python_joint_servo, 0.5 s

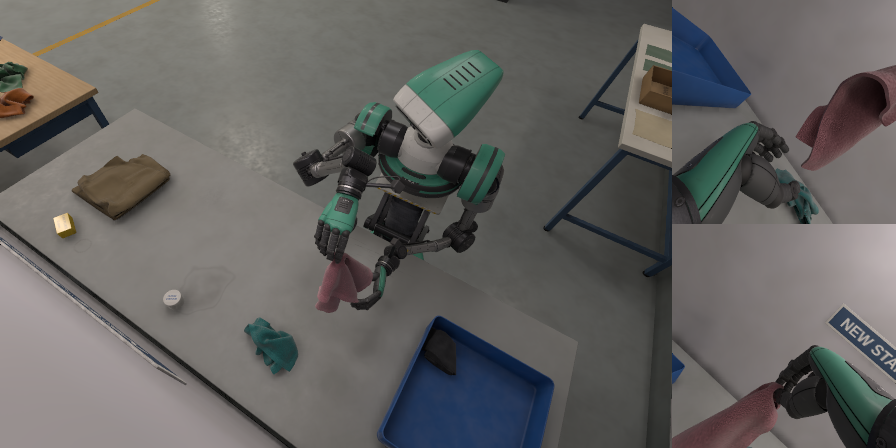R joints 97 15 -44 85 35 -88 35, 628 -29 470, 46 8 -88, 87 17 47, 0, tips 16 42 123, 21 57 126, 4 55 125, -13 50 122, -27 51 109. L joints 12 8 -33 114 -46 -37 139, 565 7 167, 73 -68 0, -68 -73 -2, 43, tips 15 -18 124, 21 -76 125, 4 -76 125, -12 -77 122, -27 -79 109. Torso joints 240. Base. Camera 987 130 1161, -52 -24 -82, -49 87 5
right.servo_j([1.701, 0.266, -0.766, 1.481, 0.617, -1.531, 0.611])
right.gripper.move(0.000)
right.move_thumb(0.016, 0.042, 0.123)
right.move_index(0.021, 0.057, 0.126)
right.move_middle(0.004, 0.055, 0.125)
right.move_ring(-0.013, 0.050, 0.122)
right.move_little(-0.027, 0.051, 0.109)
left.servo_j([0.212, 0.139, -0.571, 1.984, -0.810, -0.648, 2.430])
left.gripper.move(0.043)
left.move_thumb(0.015, -0.018, 0.124)
left.move_index(0.021, -0.076, 0.125)
left.move_middle(0.004, -0.076, 0.125)
left.move_ring(-0.012, -0.077, 0.122)
left.move_little(-0.027, -0.079, 0.109)
torso.move(0.240)
base.move(0.000, 0.000, 0.000)

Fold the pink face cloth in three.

right.move_thumb(0.017, 0.053, 0.119)
right.move_index(0.020, 0.045, 0.122)
right.move_middle(0.005, 0.052, 0.123)
right.move_ring(-0.013, 0.049, 0.122)
left.servo_j([0.230, 0.120, -0.577, 1.955, -0.829, -0.652, 2.446])
left.gripper.move(0.042)
left.move_middle(0.004, -0.075, 0.125)
left.move_ring(-0.012, -0.076, 0.122)
left.move_little(-0.027, -0.078, 0.109)
